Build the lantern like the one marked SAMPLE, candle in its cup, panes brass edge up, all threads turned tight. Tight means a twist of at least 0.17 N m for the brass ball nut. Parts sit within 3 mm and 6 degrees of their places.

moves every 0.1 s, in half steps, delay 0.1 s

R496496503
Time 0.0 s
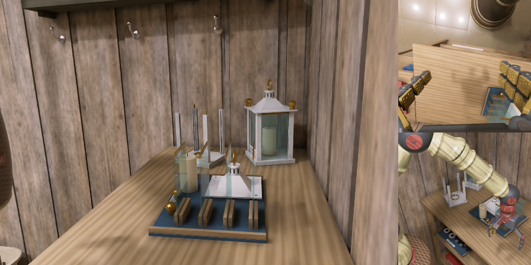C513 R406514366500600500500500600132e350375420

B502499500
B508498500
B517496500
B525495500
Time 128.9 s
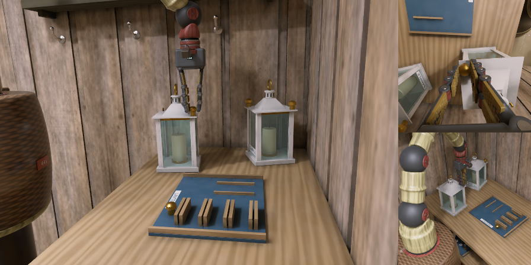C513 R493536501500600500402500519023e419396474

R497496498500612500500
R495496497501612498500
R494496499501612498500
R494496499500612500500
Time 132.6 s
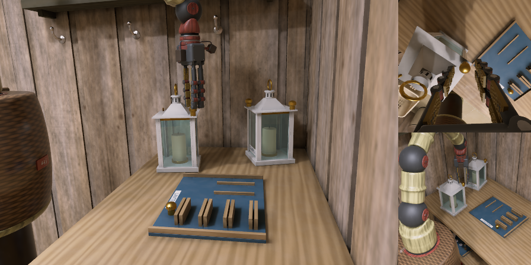C513 R493531501500600500556500417044e418394473

R495466476500472500500
R493490468500464500500
R493502464500460500500
R492510461500458500500
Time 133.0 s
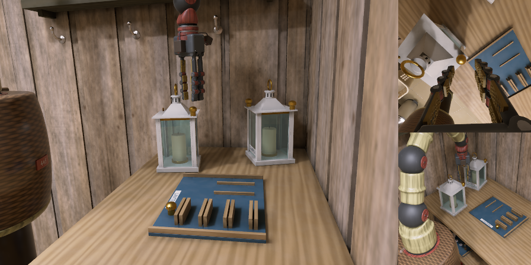C513 R492526496500600500572500431044e415390470

R491516458500460500500
R491520456500460500500
R489520455500460500500
R491520456500460500500
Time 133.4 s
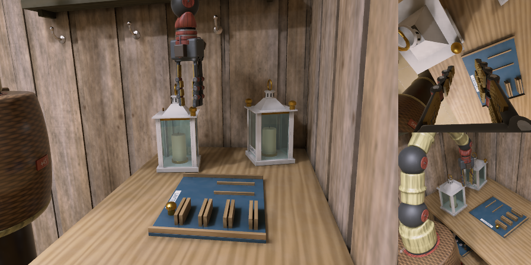C513 R491530488500600500589500454044e415391467

R491520456500460500500
R491520456500460500500
R491520456500458500500
R489522455500458500500
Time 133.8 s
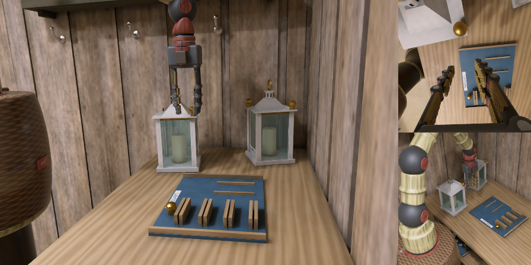C513 R490535479500600500598500480044e416392463

R491522456500460500500
R489524455500460500500
R491522456500460500500
R490524453500460500500
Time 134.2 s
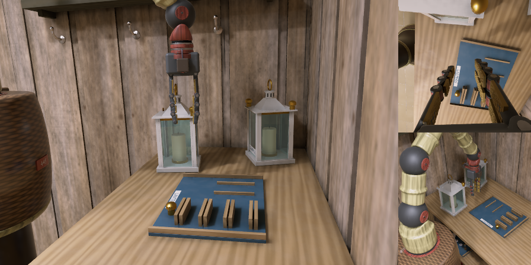C513 R488540471500600500600500509044e418393459

R490524453500460500500
R488526452498460499500
R490526453498460499500
R490526453500460500500
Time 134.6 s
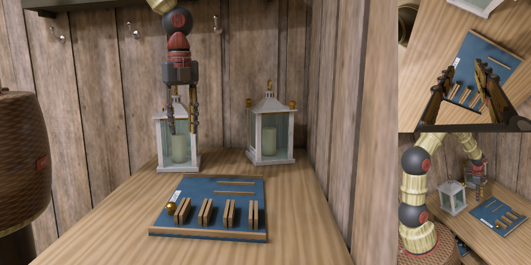C513 R486546462500600500593500536044e420395455

R492526454500458500500
R489526455500458500500
R491526456500460500500
R491526456500460500500
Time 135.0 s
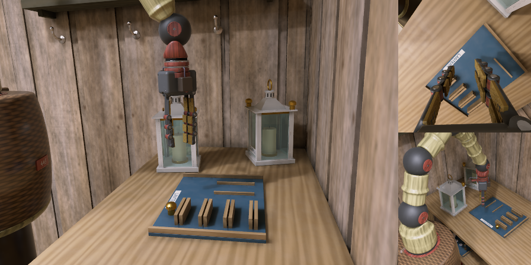C513 R485552453499600500579500561044e422398451

R491526456500460500500
R489526455501460498500
R490526453501460498500
R490524453498458499500
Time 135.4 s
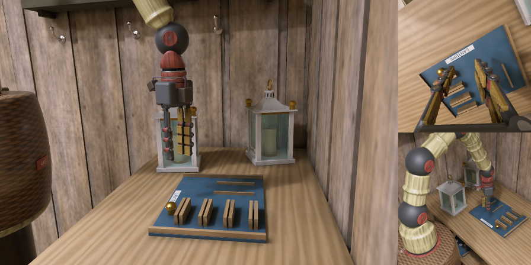C513 R483558444500600501559500581044e424401446

R490524453498458499500
R490524453500460500500
R489526450500460500500
R492526449500460500500
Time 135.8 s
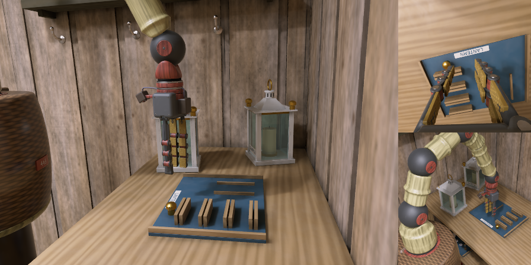C513 R482564435499600501534500594044e426405440

R491526451498460499500
R490528457498462499500
R489532462500468500500
R493532471500478500500
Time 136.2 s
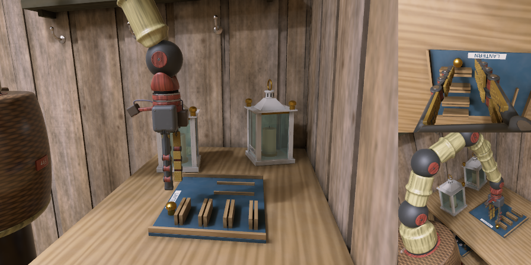C513 R480570425500600500507500600044e428409434

R495526481
R498514492
R498504499
hold
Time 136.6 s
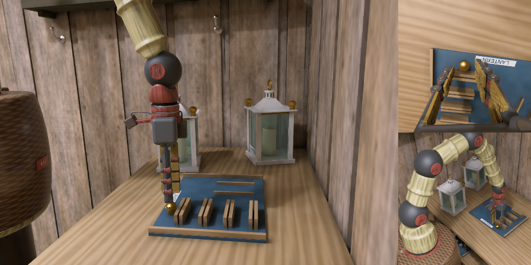C513 R480575422499600500500500600044e431413431

hold
R497496501
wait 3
R499496502
hold
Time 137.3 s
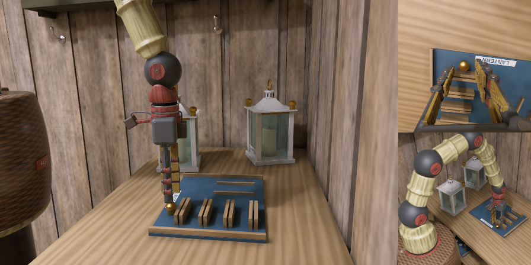C513 R480575422499600500500500600044e431413431

hold
R497498501
hold
R497496501
R498486499
R498478499
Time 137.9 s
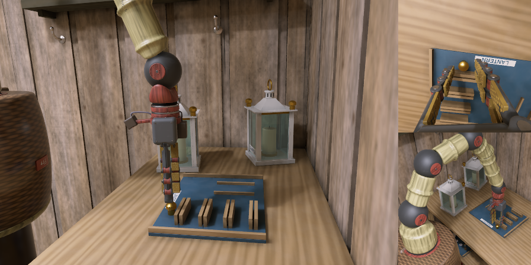C513 R480575422499600500501500600044e431413431

R498476499
R497482498501498498500
R499498497
R497512496
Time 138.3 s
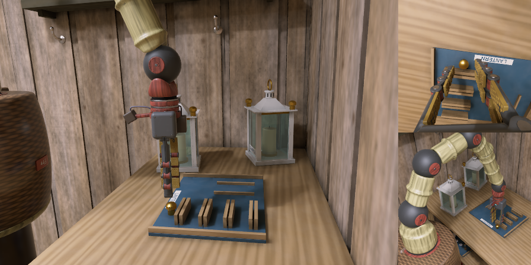C513 R480571422500600500500500600044e429411431

R497520498
R498516499
hold
R497500501
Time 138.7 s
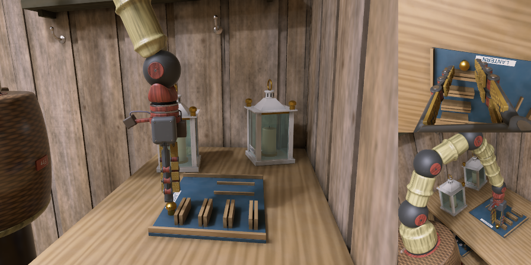C513 R480575422500600500500500600044e430413431

hold
hold
R498488499
R498478499
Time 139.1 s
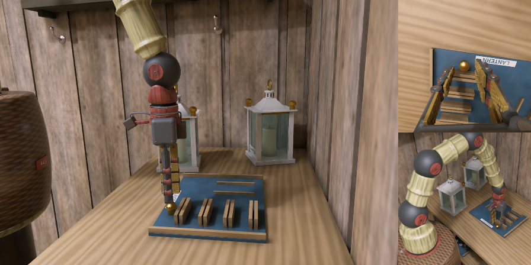C513 R480575422500600500500500600044e431413431

R500474500498502499500
R497480501
R499496502
R498510499
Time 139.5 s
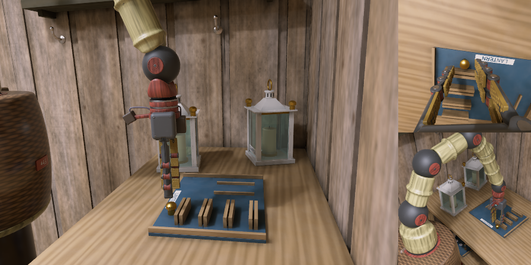C513 R480572422501600500500500600044e429411431

R498518499
R498516499
hold
Re525504496
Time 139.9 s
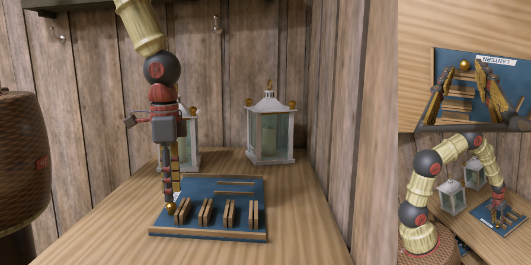C513 R480575422500600500500500600044e430413431

R497496501500500500500
hold
R500498500
R498492499
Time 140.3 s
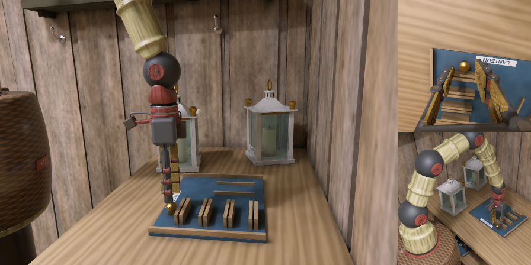C513 R480575422500600500501500600044e432413431

R498482499
R498476499
R498476499
R497488501
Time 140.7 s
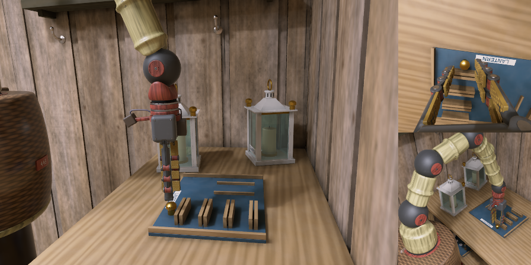C513 R480573422500600500500500600044e431411431

R499504502
R499518502
R500518500502500501500
R498510499
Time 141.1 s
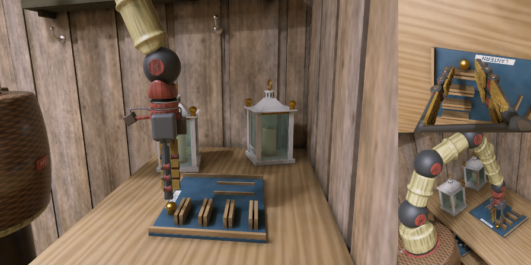C513 R480573422500600500501500600044e431412431

R497502498500500500500
hold
hold
hold
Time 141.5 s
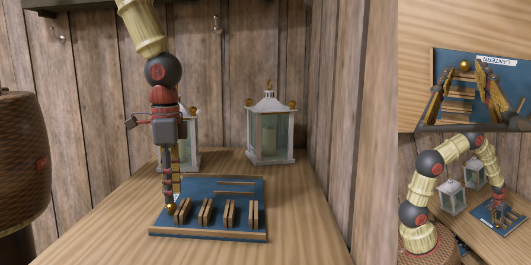C513 R480575421500600500500500600044e432413431

R497508501500494500497
R496518503500490500500
R496526503500490500500
R499524502501496498472
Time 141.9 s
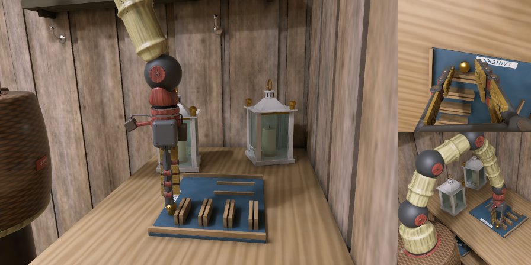C513 R480577422499600500497500600044e433415431

R497520501
R498514499
R498504499
hold
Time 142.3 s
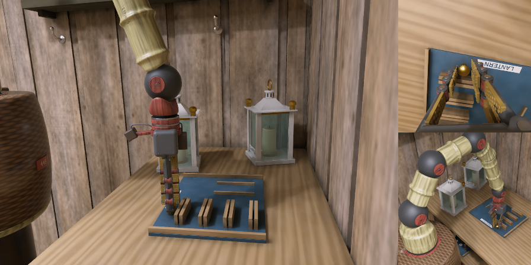C513 R480582422500600500495500600025e435418430

hold
R497486501
R497470501500500500490
R498442503500498500500
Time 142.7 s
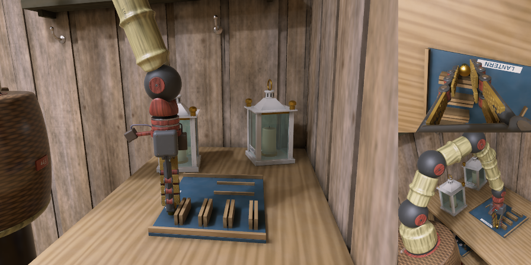C513 R480582422500600500495500600024e434418430

R497424510500492500500
R493420528500482500500
R490428547499470502500
R487438564499462502500
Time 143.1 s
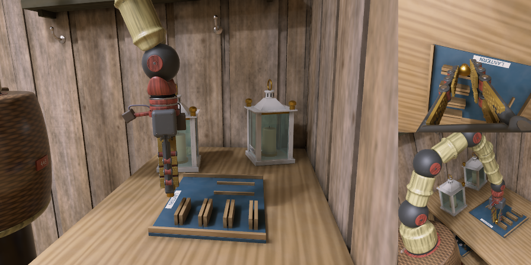C513 R479569424501600500489500599024e428408433

R487444573500460500500
R485448579500460500500
R483450582502460501500
R482450581502460501500
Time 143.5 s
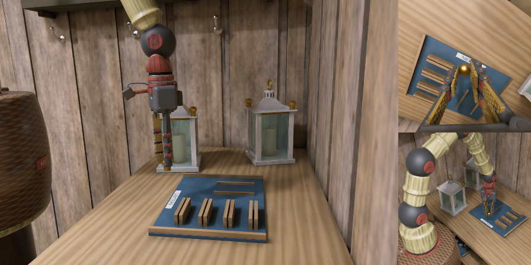C513 R477558438501600499463501593023e422399442

R483452580502460501500
R482454577502460501500
R484456578502460501500
R482458577502460501500
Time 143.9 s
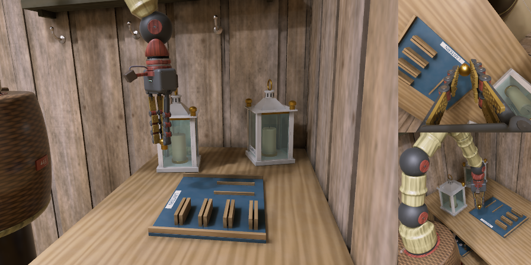C513 R474549455500600499439501579023e416392452

R484458578502460501500
R483460580502460501500
R482462581502460501500
R480464580502460501500
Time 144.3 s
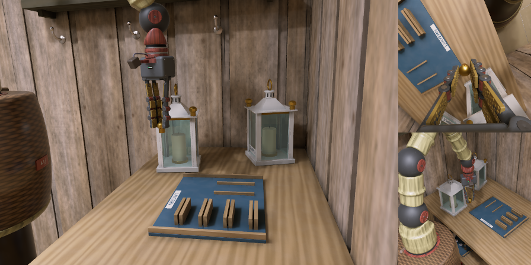C513 R471541471500600499419500559023e409387459

R481466579502460501500
R482468577503460499500
R480470576502460501500
R478472575502462501500
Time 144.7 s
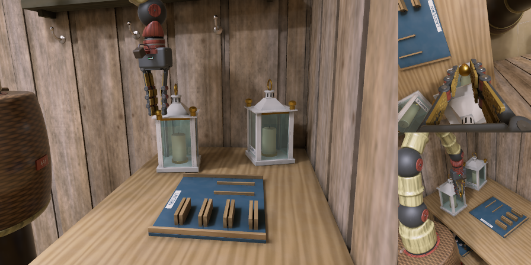C513 R467535488500600499406500535023e404384467

R481474574500462500500
R483476575500460500500
R486478577502460501500
R492480580502460501500
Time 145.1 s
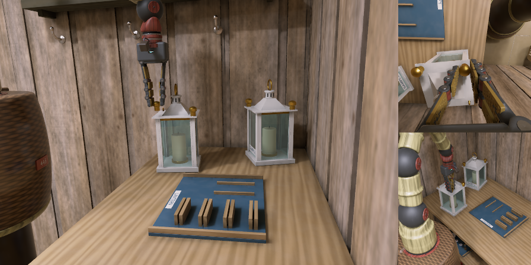C513 R464530504500600499400500508023e400382473

R498482581503460499500
R504486583503460499500
R506494579502462501500
R507502568502468501500
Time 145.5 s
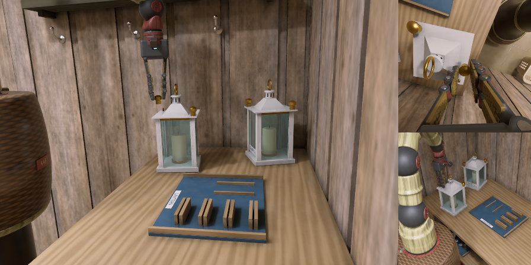C513 R463527520500600499402500480023e400384480

R508510555503476499500
R505514532503486499500
R500514512
hold
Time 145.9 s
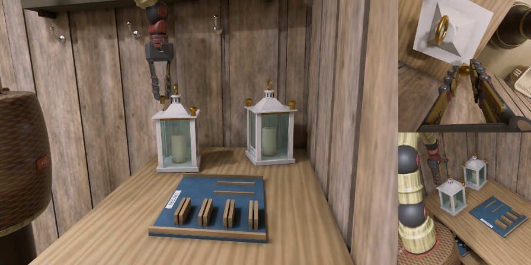C513 R465529532500600500407500463023e403388487

hold
hold
R498496499
hold
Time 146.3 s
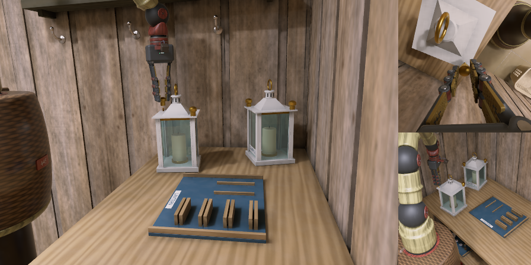C513 R465530533500600500407500462023e403388487

R498500499
R497506498
R497512496
R497514496
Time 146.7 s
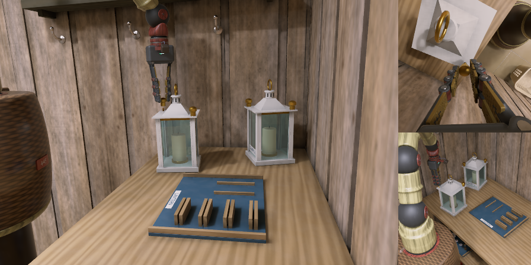C513 R465531533500600500407500462023e404389488

R499512497
R498512499
R498508499
Re513506514
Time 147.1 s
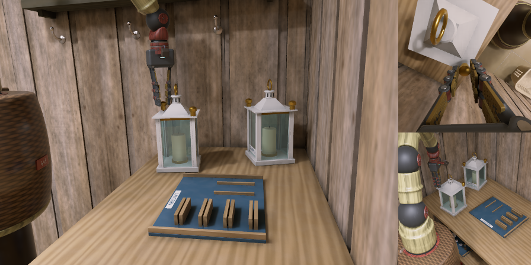C513 R465535532500600500407500462024e405391489

hold
hold
hold
R497502501499522497500
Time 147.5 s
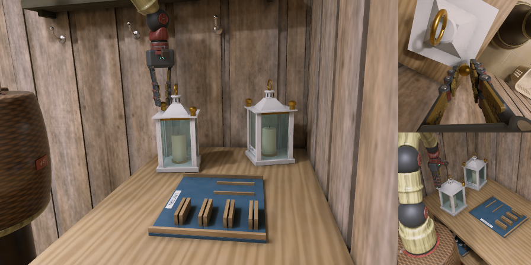C513 R465535532500600500407500462023e406391489

R497502501499550497500
R497502501501580498500
R497502501503598499500
R497502501501610498500
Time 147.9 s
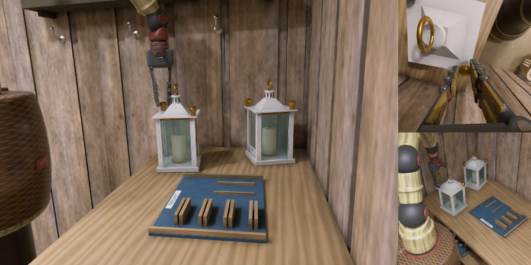C513 R465535532500600499400500491023e405391489

R499502502501612498500
R499502502501614498500
R500502500501614498500
R500502500501614498500
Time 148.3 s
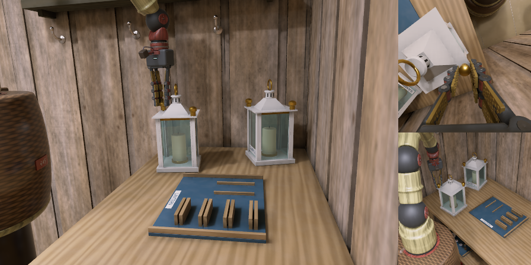C513 R465535532500600499422500562023e406391489

R500502500501612498500
R500502500501612498500
R500502500501614498500
R500502500501614498500
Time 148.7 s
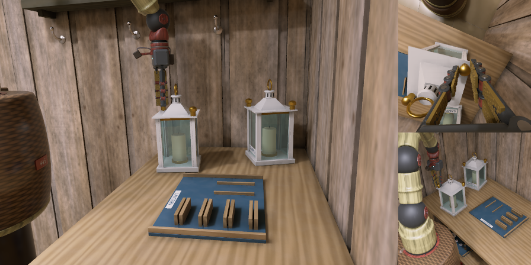C513 R465535533499600499487501599023e406391489

R500502500501614498500
R498502499501612498500
R498502499499612497500
R498502499499614497500
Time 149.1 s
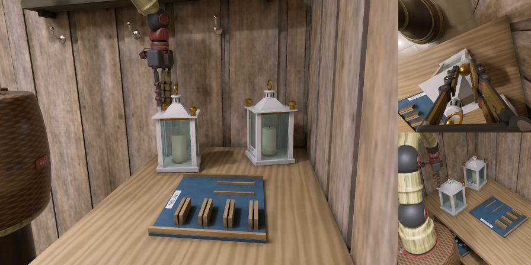C513 R465535533499600500560501580023e406391489

R498502499501614498500
R498502499501614498500
R498502499501612498500
R498502499501612498500
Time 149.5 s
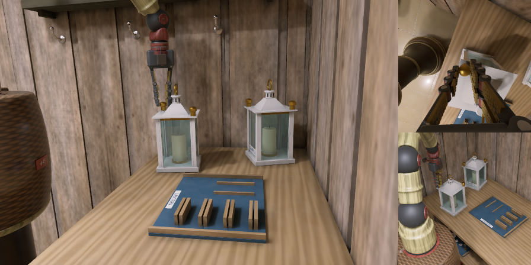C513 R465535533499600500599501514023e406391489

R498502499501608498511
R498502499501588498500
R498502499501560498500
R498502499501530498500
